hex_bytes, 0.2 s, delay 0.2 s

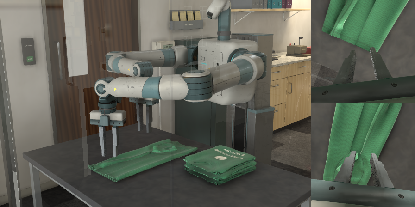R -56 479 1516, 0 100 0, -79 0 62, 36. L -186 509 1311, 0 100 0, 97 0 -22, 35. Base. Camera 610, 0 23 97, 100 2 0

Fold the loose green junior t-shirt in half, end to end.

8AD8BF7EF7F180A67EB707C38407EB8028026B0B32800800800
